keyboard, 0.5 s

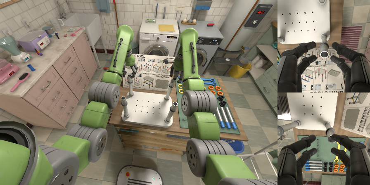R 230 514 515, 0 100 -1, 5 1 100, 34, tips 19 -25 146, 18 25 147, -18 25 147, -18 -25 147. L -67 514 550, 0 100 0, -98 0 22, 35, tips 18 26 147, 18 -25 147, -18 -25 147, -18 25 147. Base. Head 8 52. Camera 809, 0 79 61, 100 0 0

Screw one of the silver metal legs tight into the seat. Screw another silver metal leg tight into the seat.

R> a2 f2 s16 q49 L> a2 f2 s19 q50 x1
